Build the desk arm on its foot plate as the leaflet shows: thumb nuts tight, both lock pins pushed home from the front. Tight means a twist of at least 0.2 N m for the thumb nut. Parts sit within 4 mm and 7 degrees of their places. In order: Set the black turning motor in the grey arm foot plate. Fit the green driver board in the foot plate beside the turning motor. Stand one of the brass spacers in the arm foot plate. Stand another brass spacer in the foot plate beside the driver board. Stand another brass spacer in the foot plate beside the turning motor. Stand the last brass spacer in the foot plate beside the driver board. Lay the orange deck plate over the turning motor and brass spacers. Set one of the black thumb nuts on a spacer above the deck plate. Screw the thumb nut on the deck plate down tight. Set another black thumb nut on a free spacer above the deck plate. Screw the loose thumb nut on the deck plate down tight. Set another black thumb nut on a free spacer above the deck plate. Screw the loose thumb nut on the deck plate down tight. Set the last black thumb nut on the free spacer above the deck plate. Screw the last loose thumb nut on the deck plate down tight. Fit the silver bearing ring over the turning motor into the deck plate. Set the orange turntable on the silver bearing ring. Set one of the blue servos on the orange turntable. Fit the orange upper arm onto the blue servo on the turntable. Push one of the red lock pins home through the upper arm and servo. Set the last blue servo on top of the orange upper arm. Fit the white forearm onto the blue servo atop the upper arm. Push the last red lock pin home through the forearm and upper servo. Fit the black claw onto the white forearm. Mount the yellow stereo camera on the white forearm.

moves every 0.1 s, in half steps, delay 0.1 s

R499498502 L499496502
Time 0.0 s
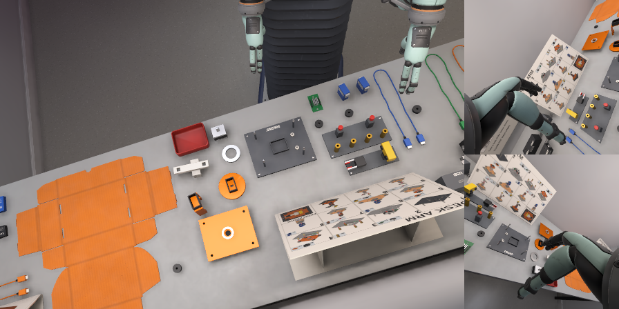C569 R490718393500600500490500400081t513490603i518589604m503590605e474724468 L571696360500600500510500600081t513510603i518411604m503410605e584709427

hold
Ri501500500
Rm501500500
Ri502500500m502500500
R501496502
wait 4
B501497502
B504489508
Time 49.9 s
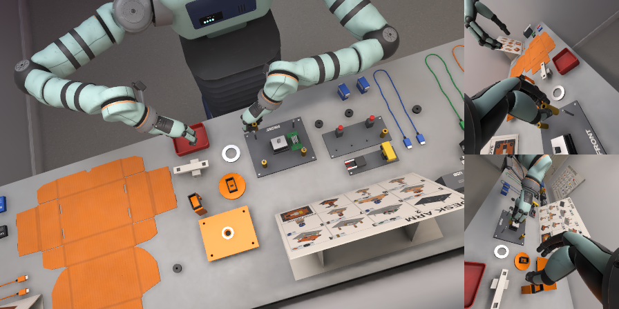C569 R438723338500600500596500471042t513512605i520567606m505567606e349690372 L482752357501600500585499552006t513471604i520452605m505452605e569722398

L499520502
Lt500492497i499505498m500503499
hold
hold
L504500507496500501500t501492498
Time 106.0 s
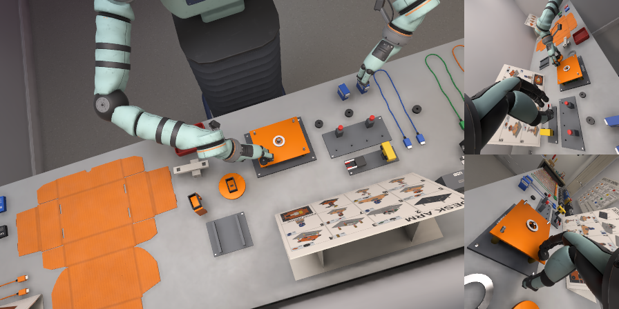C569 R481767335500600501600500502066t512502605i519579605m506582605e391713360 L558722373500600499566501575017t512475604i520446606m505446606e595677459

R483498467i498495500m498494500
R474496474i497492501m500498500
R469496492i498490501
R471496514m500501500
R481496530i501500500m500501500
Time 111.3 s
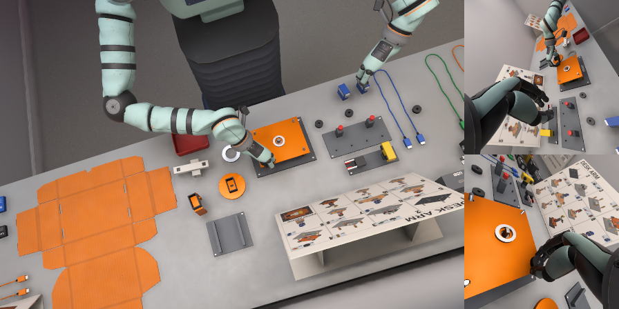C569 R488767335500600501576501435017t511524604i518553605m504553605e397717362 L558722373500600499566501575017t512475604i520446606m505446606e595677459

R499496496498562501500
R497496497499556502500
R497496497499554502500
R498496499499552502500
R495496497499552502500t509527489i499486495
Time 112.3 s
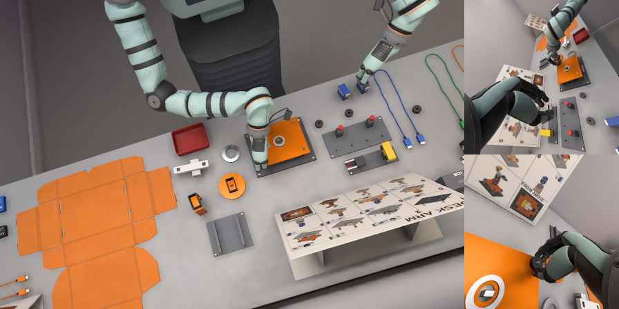C569 R488767334501600500483500401016t506524603i518552605m504552604e418732375 L558722373500600499566501575017t512475604i520446606m505446606e595677459

Rt515527489
R498498501500500500500
Rt516527488i499486494
hold
hold
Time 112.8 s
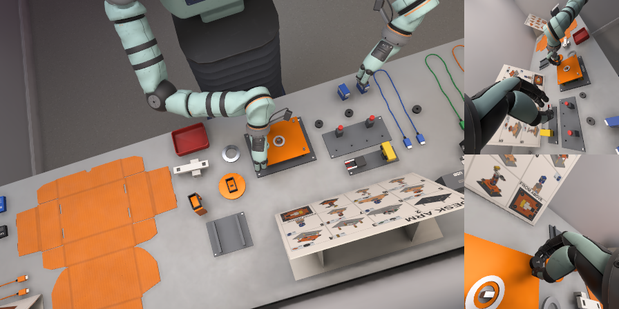C569 R488767334502600499482500402016t508524604i518552605m504552605e418733376 L558722373500600499566501575017t512475604i520446606m505446606e595677459

Rt513524491i498488495m500495497
Rt506510498i499495498m500498499
Rt500499500i500500501m500501500
Rt500499500i500501500
Rt501499500i500502500m500502500
Rt502499500i500503500m500503500
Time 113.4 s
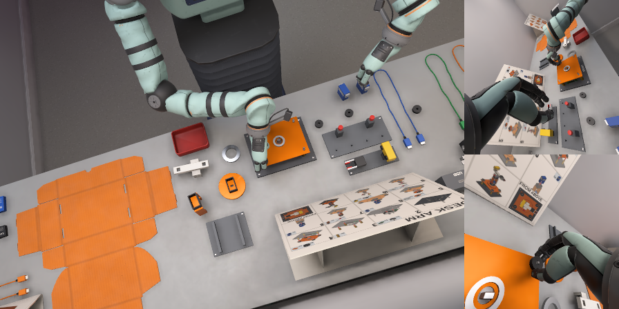C569 R488767334502600499482500402020t506521604i519553605m504553604e418733376 L558722373500600499566501575017t512475604i520446606m505446606e595677459

Rt502496500i500505500m500506500
Rt504496500
Rt505498500i499503500m500504500
Ri499502501m500502501
R497496503t502499501i499504501m500503501
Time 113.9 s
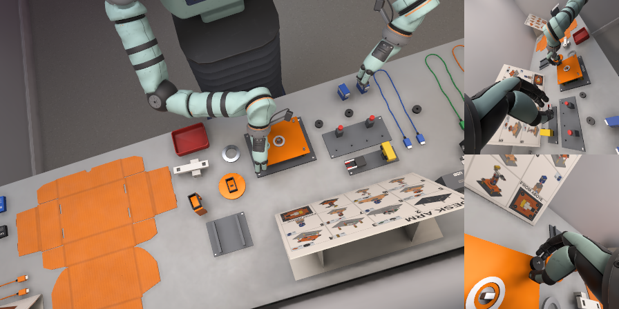C569 R488767334502600500482500402029t510517604i518559605m504559604e419733376 L558722373500600499566501575017t512475604i520446606m505446606e595677459

R499476504501498502500m500503500
R504452505501494502500t500498500i500503500m500503500
R522444519501474502500
R539450537501450502500e497476474
R548456547500436500500t501500500
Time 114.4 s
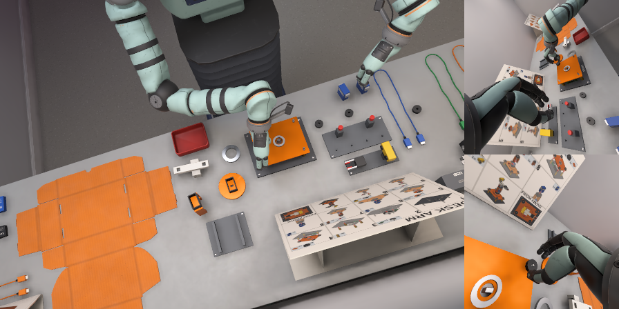C569 R490760336500600500492500400035t512515604i518563606m503563605e420732375 L558722373500600499566501575017t512475604i520446606m505446606e595677459

R553462550500432500500
R557470549500432500500
R561480549501432498500
R563492549501430498500
R563502549502430499500
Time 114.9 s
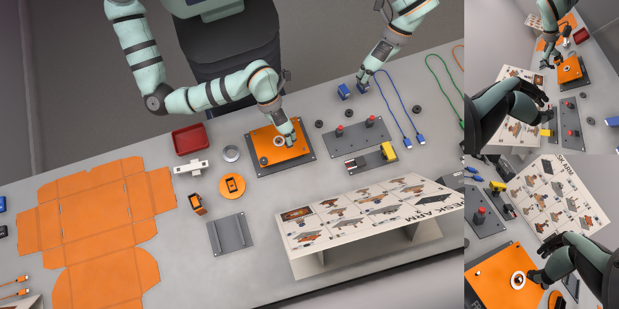C569 R506751349500600499552500415036t513515604i518563606m504563605e421724368 L558722373500600499566501575017t512475604i520446606m505446606e595677459

R563518549502432499500
R563534549501432498500
R559552548501432498500
R554566545501436498500
R543560536501448498500
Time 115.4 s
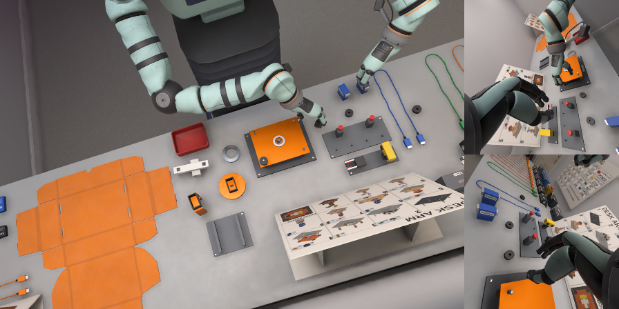C569 R524759362499600500593501464036t513515604i518563606m504563605e429720367 L558722373500600499566501575017t512475604i520446606m505446606e595677459

R528542526501464498500
R514520515501480498500
hold
hold
R496498501
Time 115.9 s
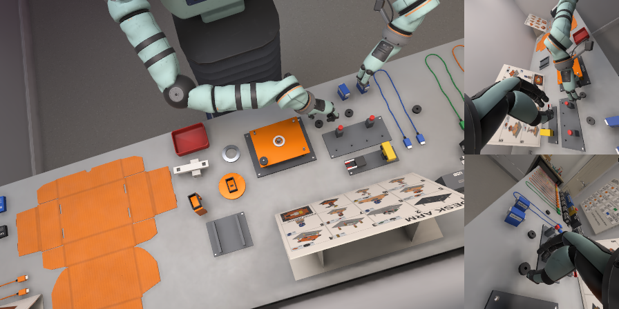C569 R532769368500600500600500493036t513515604i518563606m504563605e435720371 L558722373500600499566501575017t512475604i520446606m505446606e595677459

hold
hold
R499514502
R497530503
R494536502
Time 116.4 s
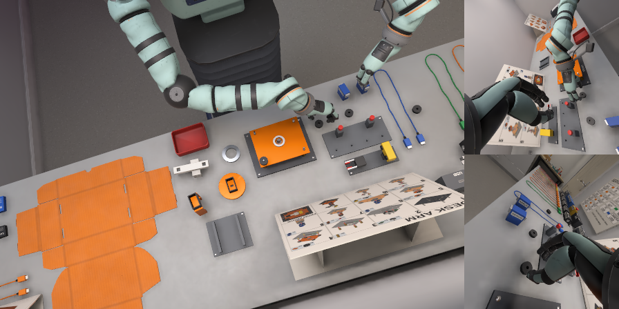C569 R531772368500600500600500493036t513515604i518563606m504563605e435721371 L558722373500600499566501575017t512475604i520446606m505446606e595677459

R496534501t500502500i500497500m500497500
R496526501t500505500i500494500m500495500
R496516501m500495500
R499506502t500504500i500494500m500495500
R499500502t500504500i500494500m500495500
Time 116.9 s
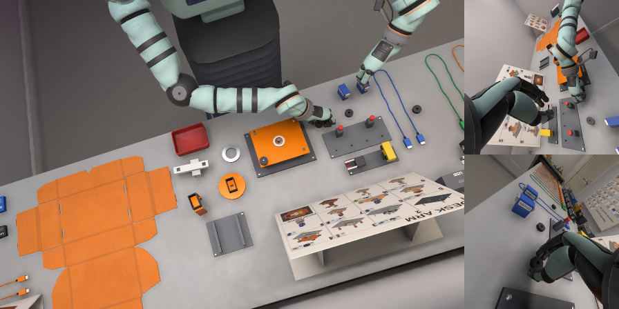C569 R531780368500600501600500493026t513520604i518558606m504559605e436724374 L558722373500600499566501575017t512475604i520446606m505446606e595677459

Ri500494500m500495500
Rt500504500i500494500m500495500
Rt500501500i500498500m500499500
Rt500505498i500497498
R496494501t500510498i500494498m500499499
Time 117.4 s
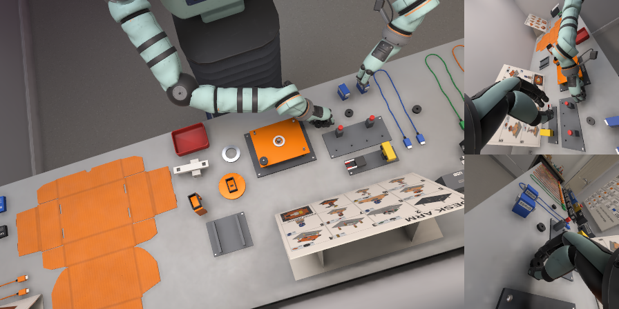C569 R531780368500600500600500493020t513521605i518553606m504554606e436724374 L558722373500600499566501575017t512475604i520446606m505446606e595677459

R496476501t501512497i500493497m500497498
R494454500
R476436496i499492498m500495499
R452428491500498500500e451474458
R426430487500496500500
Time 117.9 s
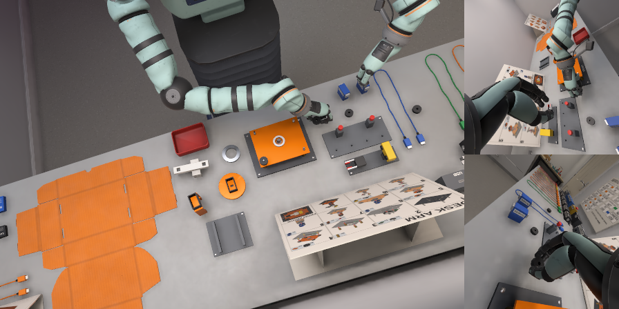C569 R528770368500600500600500493018t513523604i518552605m503554605e432722371 L558722373500600499566501575017t512475604i520446606m505446606e595677459

R408438484500494500500
R395456479500494500500
R388472479502494501500
R386482479
R390488478502496501500
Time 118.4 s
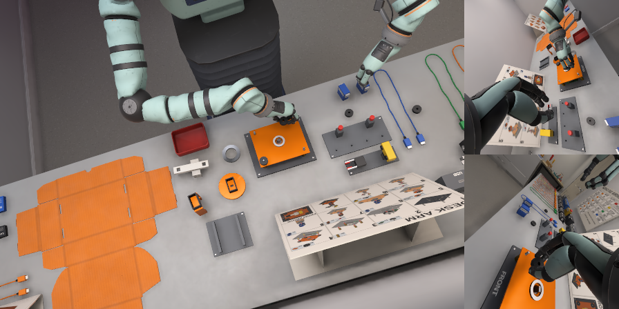C569 R501757362501600499600499498018t513522604i518552606m503554606e407716361 L558722373500600499566501575017t512475604i520446606m505446606e595677459

R406498482501496502500
R428510487501496502500
R459522493
R482528497
R494518500
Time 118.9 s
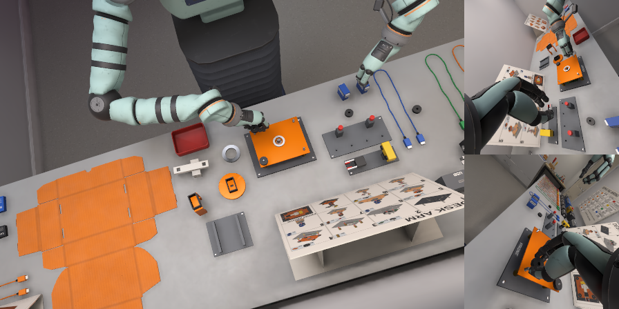C569 R482760358500600500600500501018t513522604i518552606m503554606e386714362 L558722373500600499566501575017t512475604i520446606m505446606e595677459

hold
hold
hold
R497500503
R497504505498500501500
R497508505
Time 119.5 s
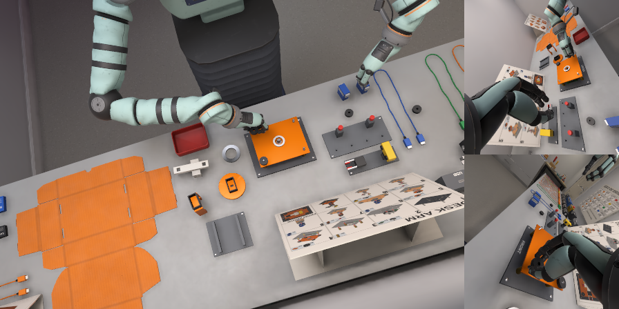C569 R482762358500600500600500501018t513522604i518552606m503554606e386715363 L558722373500600499566501575017t512475604i520446606m505446606e595677459

R497508503
R498508501
R498508501
R496508501
R497508503
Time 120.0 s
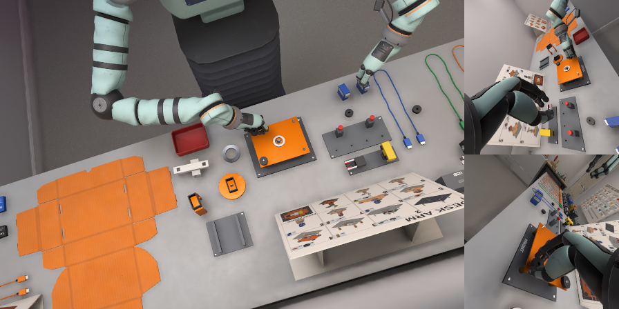C569 R482765359500600499600500501018t513522604i518552606m503554606e386717364 L558722373500600499566501575017t512475604i520446606m505446606e595677459

R499504502
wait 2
Rt500505499i500496499m500498499
Rt500499500i500499500m500499500
Ri500501500m500501500
Rt500499500i500502500m500502500
Rt500498500i500503500m500503500
Rt500497500i500503500m500503500
Rt500492500i500510500m500509500
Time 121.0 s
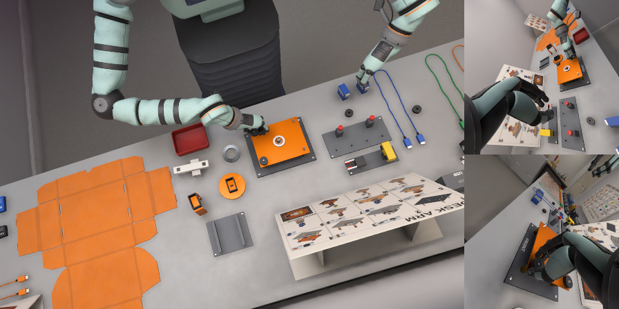C569 R482767359500600499600500501023t513520604i518555606m503556606e386718364 L558722373500600499566501575017t512475604i520446606m505446606e595677459

Rt500487500i500515499m500513499
Rt500484500i500518499m500516499
Ri500514500m500513500
Rt500494500i500508500
hold
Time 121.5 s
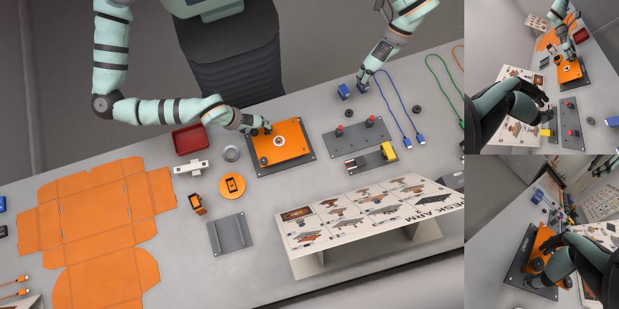C569 R482767359500600499600500501060t513503605i518575606m503575605e386718364 L558722373500600499566501575017t512475604i520446606m505446606e595677459

hold
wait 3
R469500486
R444502470502500499500
R448500469
R464500475i500499500
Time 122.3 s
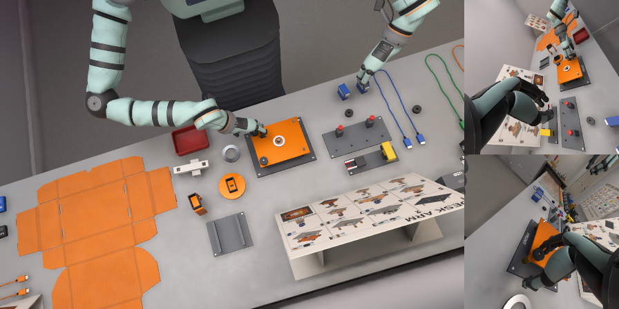C569 R476767355500600500600500501063t513502605i518578605m503577605e381716365 L558722373500600499566501575017t512475604i520446606m505446606e595677459

R469500494i500493501
R471498514i500493501
R481496530i501495501
R493496541e489512513
R498498544
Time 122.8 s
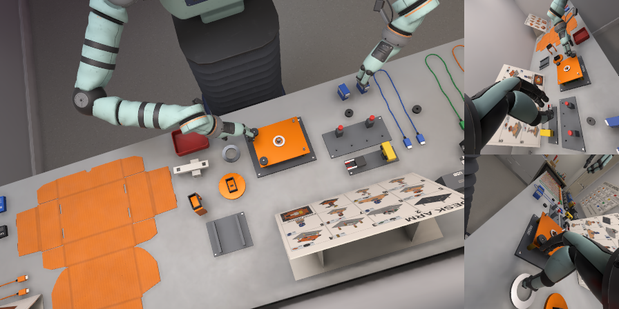C569 R468767355500600500600500500061t513502605i516574606m503577605e374714367 L558722373500600499566501575017t512475604i520446606m505446606e595677459

R502500545i501502500
R514502544i500502499m504504500
R527502530i500502499m504507500
R531502506m503507500
R527498484m500502500
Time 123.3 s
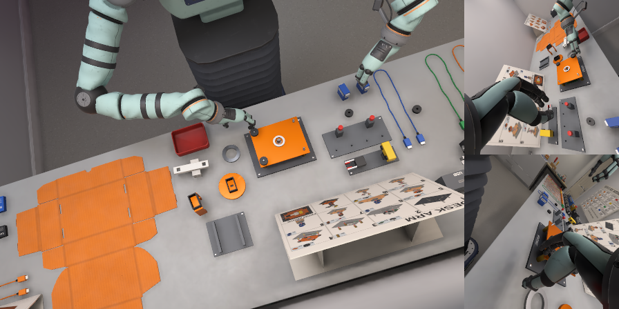C569 R470767365500600500600500500061t513502605i518575605m504576605e375718369 L558722373500600499566501575017t512475604i520446606m505446606e595677459

R513498472m499499500
R501496465
R496496462
R494498462m498493500
R484498465i498497501m498493500
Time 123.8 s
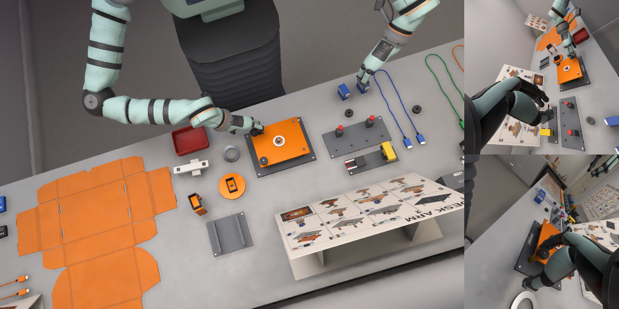C569 R475767358500600500600500501066t513502605i520580605m504581605e379716366 L558722373500600499566501575017t512475604i520446606m505446606e595677459

R474498472i497493501m499497500
R469498492i498490502m500501500
R469498515i499491501
R481496530
R492496538i501499500
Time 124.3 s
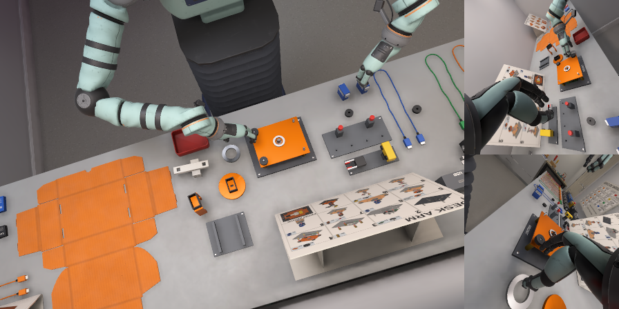C569 R469767353500600500600500501061t513502605i517574606m503576605e375714367 L558722372500600499566500575017t512475604i520446606m505446606e595677459

R499498542i501502500
R502500545i501503500
R512500542i500503500
R525502530i500502500m502508501
R531500506m503508501
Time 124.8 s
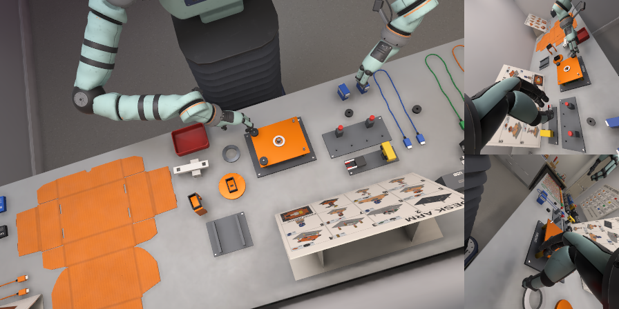C569 R468767363500600500600500500059t513502605i517575606m502572605e373717369 L557722373500600499566500575017t512475604i520446606m505446606e595677459

R526498482m501502500
R512498470m500499500
R501496465
R496498462m498496500
R494498464m498493500
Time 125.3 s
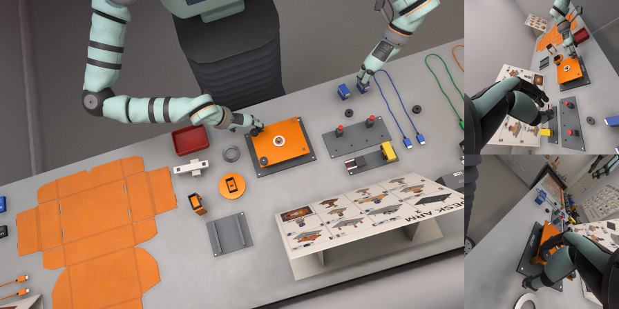C569 R475767360500600500600500501065t513502605i518577606m505583605e379717367 L558722373500600499566501575017t512475604i520446606m505446606e595677459

R485498467m499493500
R474498472i498493501m499498500
R469496492i499491501m500501500
R469496515i500492500
R481496530
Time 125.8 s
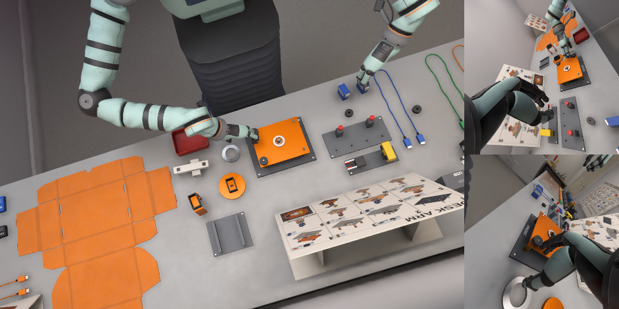C569 R470767352500600500600500501062t513502605i517577606m503576605e377714366 L558722372500600499566501575017t512475604i520446606m505446606e595677459

R492498538i501499500
R497498542i501502500
R502500545i501503500
R514500542i500503500
R524502529m502508501
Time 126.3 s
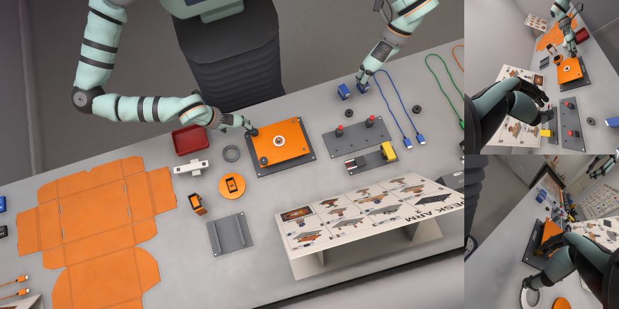C569 R468767361500600500600500500058t513502605i518574605m501571605e372715369 L558722372500600499566500575017t512475604i520446606m505446606e595677459

R530500504m502507500
R526498482i500501500m501501500e529508492
R524498466m500499500e530504490
R522496459e529496484
R512496470e518494489
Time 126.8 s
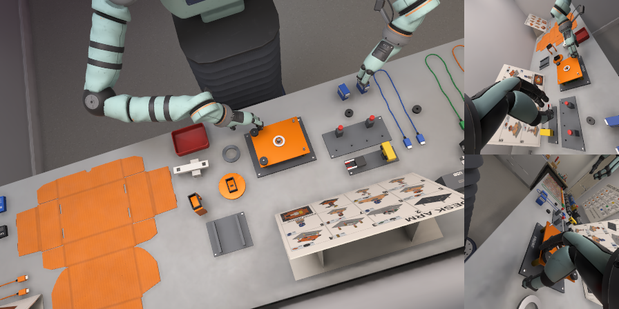C569 R475767361499600500600501501063t513502605i518576605m505579605e380718367 L558722373500600499566501575017t512475604i520446606m505446606e595677459

hold
hold
hold
hold
R487498491
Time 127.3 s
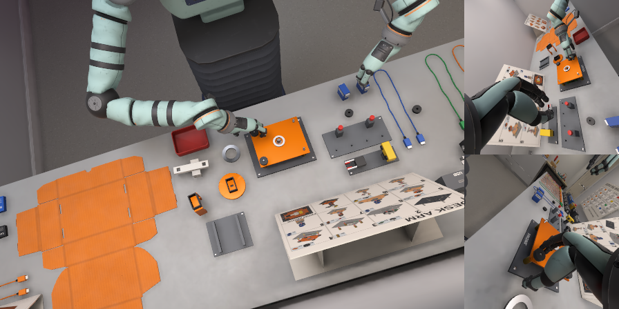C569 R477767357500600500600500501062t513502605i518577605m504577606e382717366 L558722373500600499566501575017t512475604i520446606m505446606e595677459

R476496482
R471496477
R469498479
R470498496i500493501
R471498514i500494501
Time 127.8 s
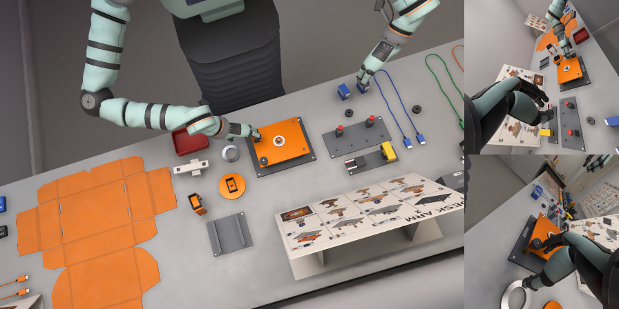C569 R472767352500600500600500501064t513502605i518580605m504577606e378715366 L558722373500600499566501575017t512475604i520446606m505446606e595677459

R481496528
R492498539
R500498544
R502498545i501501500
R514500542i500502500m502505500
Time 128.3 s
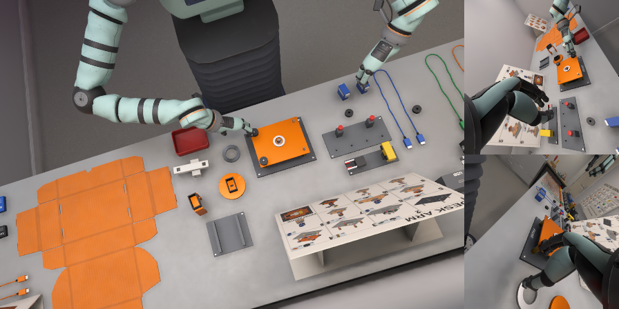C569 R468767359500600499600500500059t513502605i517574606m501572605e373715369 L558722373500600499566500575017t512475604i520446606m505446606e595677459

R524500529m502507500
R528500505m501507500
R526498482m500502500
R512496470m500499500
R500496463
